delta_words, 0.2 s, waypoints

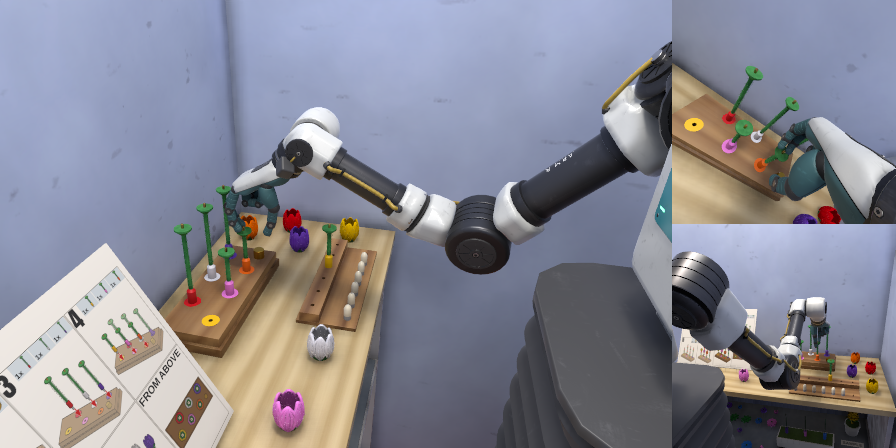R -142 459 828, -5 100 2, -97 -6 23, 39, tips 15 20 125, 23 73 124, 6 73 124, -10 40 66, -22 39 59. Base. Camera 597, 1 48 88, 100 -3 0

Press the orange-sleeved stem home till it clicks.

R right 7 down 21 near 1 tipnear 1 tipright 3 open 1t500500500i501500501m500501501r500500499l500500500 B500500500
